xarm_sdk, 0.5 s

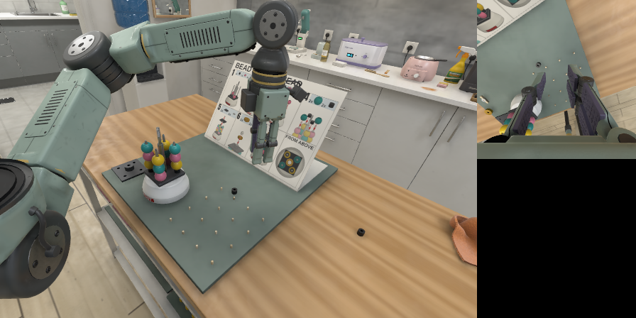R 641 -144 189, 0 1 -100, -60 -80 0, 35. Base. Camera 241 -349 470, 69 44 -57, 57 -82 6
arm.set_servo_cartesian([640.5, -144.4, 189.3, -179.8, 0.5, -36.8])
arm.set_gripper_position(248)
base.move(0.0, 0.0, 0.0)

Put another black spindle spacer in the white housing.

arm.set_servo_cartesian([678.7, -247.1, 140.3, -179.8, -0.1, -36.8])
